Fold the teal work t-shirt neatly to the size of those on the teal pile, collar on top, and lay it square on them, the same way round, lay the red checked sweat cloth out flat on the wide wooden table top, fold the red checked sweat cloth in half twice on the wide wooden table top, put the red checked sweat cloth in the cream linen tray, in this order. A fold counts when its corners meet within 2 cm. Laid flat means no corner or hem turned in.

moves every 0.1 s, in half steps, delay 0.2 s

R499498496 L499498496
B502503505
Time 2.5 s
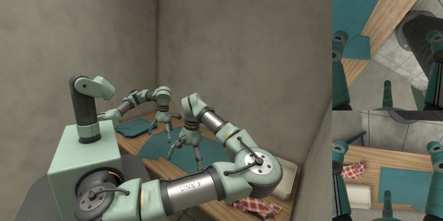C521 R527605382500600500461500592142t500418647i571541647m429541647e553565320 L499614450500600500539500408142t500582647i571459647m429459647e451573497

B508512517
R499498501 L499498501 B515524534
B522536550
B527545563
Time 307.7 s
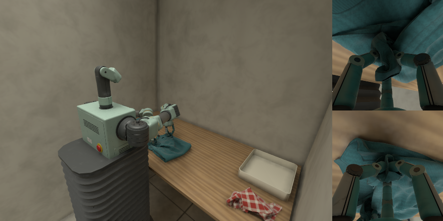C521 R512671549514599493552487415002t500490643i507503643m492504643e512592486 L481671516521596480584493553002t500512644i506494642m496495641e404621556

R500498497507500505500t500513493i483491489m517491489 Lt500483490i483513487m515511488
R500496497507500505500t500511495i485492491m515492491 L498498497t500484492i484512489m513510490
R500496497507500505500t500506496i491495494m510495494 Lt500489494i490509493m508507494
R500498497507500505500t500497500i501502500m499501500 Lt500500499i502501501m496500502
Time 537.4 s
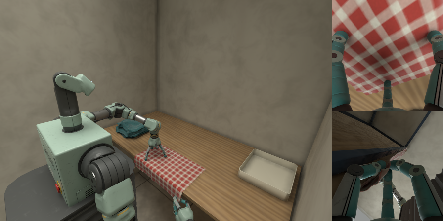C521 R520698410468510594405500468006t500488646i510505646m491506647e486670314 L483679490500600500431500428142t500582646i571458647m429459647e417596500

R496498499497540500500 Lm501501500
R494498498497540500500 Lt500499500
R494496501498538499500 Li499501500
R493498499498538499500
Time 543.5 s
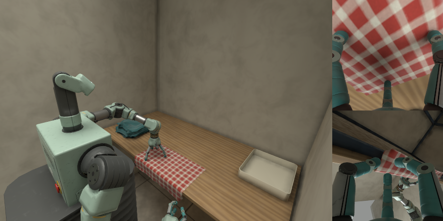C521 R520695396537515592407500537030t500477647i520512647m480512647e438670309 L483679490500600500431500428142t500582646i571459646m428459646e418597500

hold
hold
hold
hold
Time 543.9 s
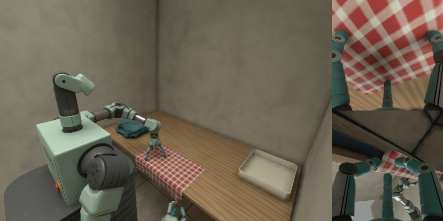C521 R520695396537515592407500537030t500477647i520512647m480512647e438670309 L483679490500600500431500428142t500582646i571459647m429459646e418597500

hold
Lt500499501
hold
hold
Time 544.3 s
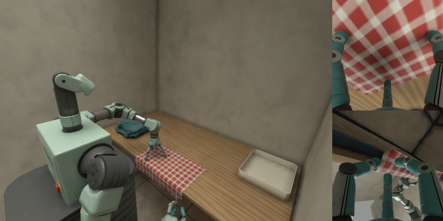C521 R520695396537515592407500537030t500477647i520512647m480512647e438670309 L483679490500600500431500428142t500582646i571459647m429459646e418597500

hold
hold
hold
Li500500501
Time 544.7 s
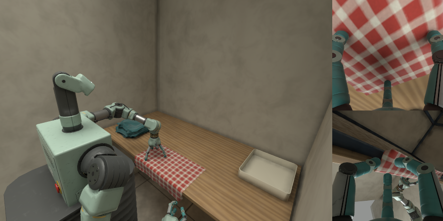C521 R520695396537515592407500537030t500477647i520512647m480512647e438670309 L483679490500600500431500428142t500582647i571459647m429459646e418597500

R498498499500498500500t500499500i501500500m499500500
R503500497502492501500
R508502496502486501500t500499500i501501500m499501500 Li499500500
R515504494503478500500t500499500m499501500e553508494 Lm502501501
R519506495503470500500t500498500i502501500m498501500e564512503
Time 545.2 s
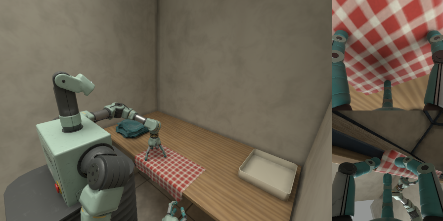C521 R520695396534515593406500535032t500476647i521512647m479512647e439670308 L483679490500600500431500428142t500582647i572459647m429459647e418597500

R523508498503464500500e579514510
R524506502503460500500t500498500i502501500m498501500e591512512
R523508506503458500500e597510517
R522506510503458500500t500498500i501501500e599508527 Lt500499500
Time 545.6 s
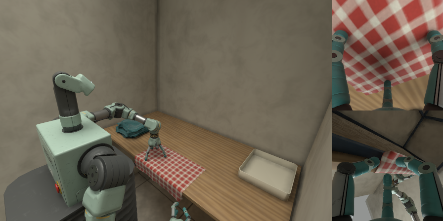C521 R523697395518513597402499518036t500474647i522513647m478513647e449672307 L483679490500600500431500428142t500582647i572459647m429459647e418597500

R521506515503458500500t500499500m499501500e600506535 Li498500500
R519506521503458500500t500498500i502501500m498501500e600504542
R518506525503458500500t500499500e601502551
R516504528503460500500t500498500e597500558
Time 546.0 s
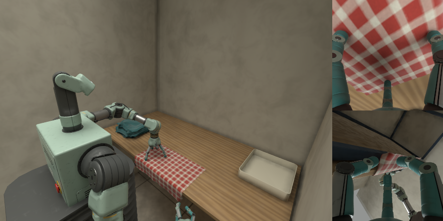C521 R526698397494511599400499494039t500472647i524514647m476514647e465674311 L483679490500600500431500428142t500582647i571459646m429459647e418596500

R513504531503462500500t500499500m499501500e588496563 Lt500499500
R510502529502468501500t500498500i502501500m499501500e573496562 Lt500499500
R507502526500474500500m499501500e558494555 Lt500499500
R502500520500482500500e537496543 Lt500500501m502501501
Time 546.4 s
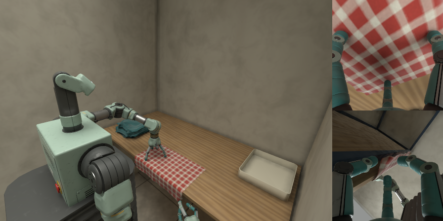C521 R528699402472509595404500472042t500471647i525514647m475515647e481674319 L483679490500600500431500428142t500582646i571459646m429459647e418596500

R495498516e515500533 Lt500500501
R487498516e495506525
R480496522
R474496525
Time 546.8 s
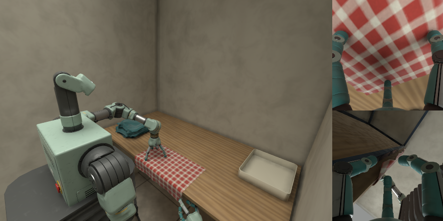C521 R529700405462509592408500462045t500469647i527515647m474515647e488673327 L483679490500600500431500428142t500582647i571459646m429459647e418596500

R472496529 Lt500500499
R472498529 Li499501501
R472498529
R474498525
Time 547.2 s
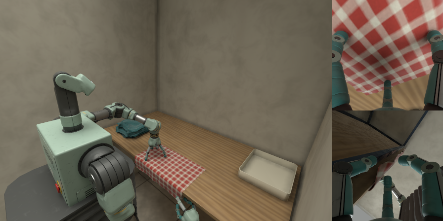C521 R525700409462509592408500462045t500469647i527515647m474515647e485675330 L483679490500600500431500428142t500582646i571459646m429459647e418596500

R478496521
R483498515 Lt500500501
hold
hold
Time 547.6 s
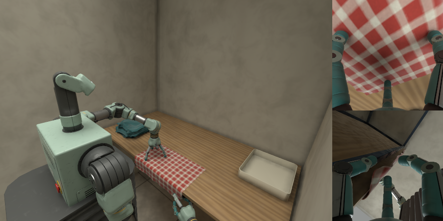C521 R521700414462509592408500462045t500469647i527515647m474515647e481676332 L483679490500600500431500428142t500582646i571459647m429459647e417596500

Lt500499500
Li499500501
Lm501501500
Rt500501500i499500500
R499494502
R497490503m501499500
R497486503i499499500
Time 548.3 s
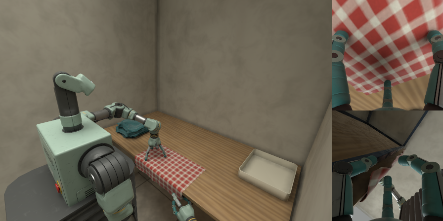C521 R520700414462509592408500462045t500469647i527515647m474515647e480676333 L483679490500600500431500428142t500582646i571459647m429459647e417596500

R496486502t500501500
R497488500t500504499i495497499m505497499 Li500501500m501500501
R497490497t500502500i498499500m502499500
R497492497t500503499i496498499m504498499 Lt500499501
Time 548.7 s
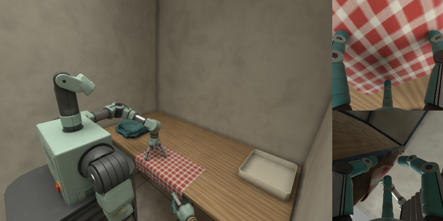C521 R520698415462509592408500462043t500471647i526515647m475514647e480676332 L483679490500600500431500428142t500582646i571459647m429459646e417596500

R498492496t500501500i499500500m501500500 Li499500500
R498494496t500502499i497498499m504498499 Lm501500500
R497496495t500501501i499499501m501500501 Li499500499
R497498495t500501500i498498499m502498499 Lt500499500
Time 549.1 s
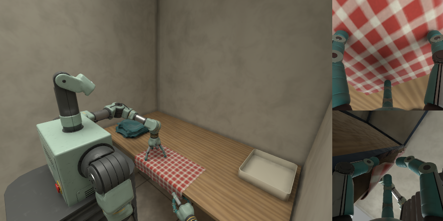C521 R520697414462509592407500462035t500474646i522513646m478513646e480676332 L483679490500600500431500428142t500582647i571459647m429459647e417596500

R498498493t500501501i499500501m500500501
R498498493t500502499i498499499m503498499
R499500492t500505498i494496497m507496497
R501500493t500501500i499499500m501500500 Li500500501
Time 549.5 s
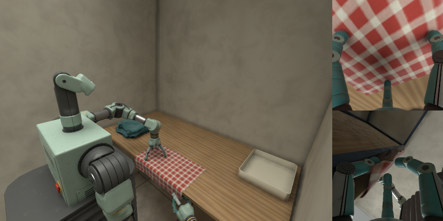C521 R520697414462509592407500462032t500475646i520512646m480511646e479676331 L483679490500600500431500428142t500582647i571459646m429459647e418596500

R501502493t500503499i496498499m503498499
R502504494t500499501i503502502m497502502
R502504494t500502500i498499500m502498500
R505506494t500500501i501500501m499500501
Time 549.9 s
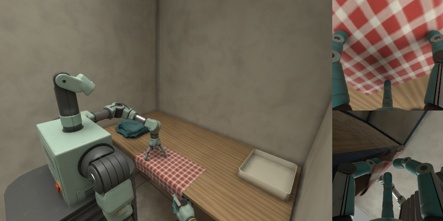C521 R520698412462509592408500462025t500478646i517510645m483510645e480676330 L483679490500600500431500428142t500582647i571459646m429459647e418596500

R505504494t500501500i498499500m502499500 Lm500500501
R504504495t500505498i493496497m507496497
Rt500501500i499500500m501500500
Rt500504499i496498498m505498498 Lm501501500
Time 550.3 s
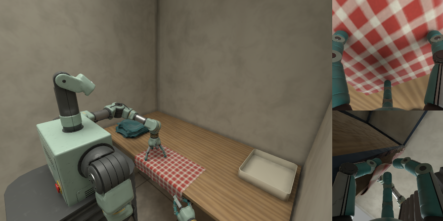C521 R521699411462509592407500462024t500479646i517510646m484509646e480676330 L483679490500600500431500428142t500582647i571459646m429459647e417596500

Rt500498501i502501501m498501501
Rt500501499i498498499m503498499
Rt500502499i497498499
Rt500502500i498499500 Li499501501
R497496503t500499501i501501501m498501501
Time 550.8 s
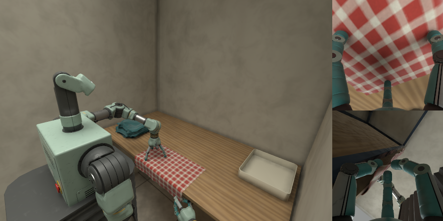C521 R521699411462509592408500462015t500482645i513507644m488507644e481676330 L483679490500600500431500428142t500582647i571459647m429459646e417596500

R498494506t500495502i506504502m493504502
R498490509t500493501i509505502m490506502 Lm502501500
R499488507
R498486506i505503501m495503501
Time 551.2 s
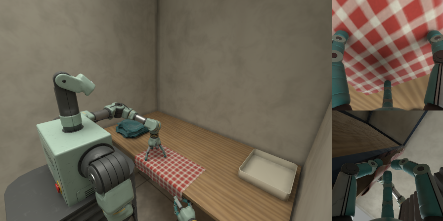C521 R521699412462509592408500462020t500480646i515509645m485508645e481676330 L483679490500600500431500428142t500582647i571459647m429459646e417596500

R497486503 Lm501500501
R497484503 Lm500500501
R497484500i499499500m501499500
R498484499t500503499i494497498m505497498
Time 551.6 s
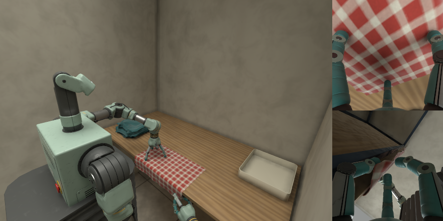C521 R521697413462509592408500462032t500476646i521512647m479512647e481676330 L483679490500600500431500428142t500582647i571459647m430459646e417596500

R497484497t500502500i498499500m502499500 Li500500499
R497486497t500502500i496498499m504498499
R495486496t500502501i500500501m500500501
R497488495t500501500i498499499m502499499
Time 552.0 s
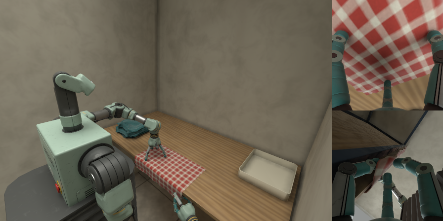C521 R521695413462509592407500462027t500478646i518510646m482510646e480676330 L483679490500600500431500428142t500582647i571459647m429459647e417596500

R497490495t500505498i493496497m507496497
R498492493t500501500i499500500m501500500 Li500500501
Rt500503499i497498499m503498499
R499498494t500501501i501500502m499500502
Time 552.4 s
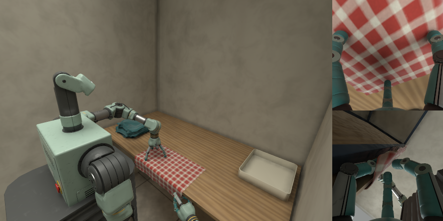C521 R521693412462509592408500462018t500481645i514508644m486508644e480676328 L483679490500600500431500428142t500582647i571459646m429459647e418596500

R499502494t500503501i499499502m501499502 Li499501501
Rt500500501i502501501m498501501
Rt500503499i495497498m505497498
R498500499t500501500i499500500m501500500 Li498501500
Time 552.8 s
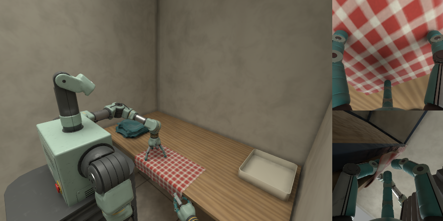C521 R521694411462509592407500462017t500483646i514508647m486508647e480676328 L483679490500600500431500428142t500582647i572459647m429459647e418596500

R498502499t500504499i494497498m506497498
R500506497t500507497i491495495m509495495
R500508497t500499501i502501501m498501501 Lt500499500i499500500m500500499
R501510496
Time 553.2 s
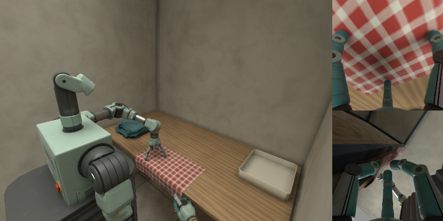C521 R521694411462509592408500462009t500486645i510506645m490506645e480676328 L483679490500600500431500428142t500582647i571459646m429459647e417596500

R501510496t500496502i507503503
R501510496i503501501 Li499500501
R501510496 Lm500500501
R501510496
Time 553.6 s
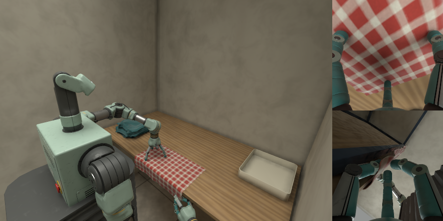C521 R521696410462509592408500462015t500484647i513507646m487507646e480676328 L483679490500600500431500428142t500582646i571459646m429459646e417596500

R501512496
R501512496
R500510497
R500506497
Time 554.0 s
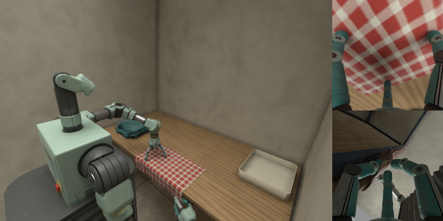C521 R522699410462509592407500462015t500484647i514507646m487508646e481676328 L483679490500600500431500428142t500582646i571459647m428459647e417596500

R498504499
Lt500499501m501501500
hold
hold
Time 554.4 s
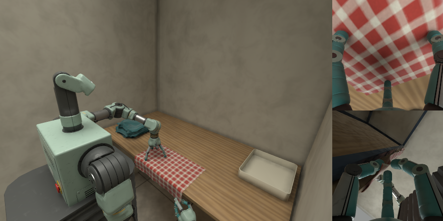C521 R522700409462509592408500462015t500484647i514507646m487508646e481676329 L483679490500600500431500428142t500582646i571459647m428459647e417596500

R500498500t500501500
R500498497t500503499i497499499m503498499 Li499500500
R501500496t500506497i493496496m507496496 Lm501500501
R502502494t500509496i488494494m512493494
R504504495t500508496i489494494m511494494
R504502495t500506497
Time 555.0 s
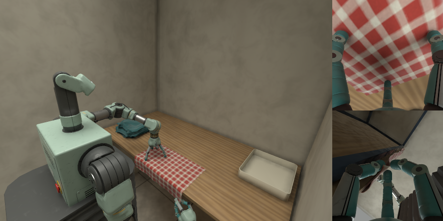C521 R522700409462509592408500462009t500487646i511506645m489506645e482675329 L483679490500600500431500428142t500582647i571459647m429459646e417596500

R503502497t500507497
R500500497500502503500t500506498i495496498
R498500499499506507500i496497498m505496497
R498498499499512514500t500505498 Lt500500499
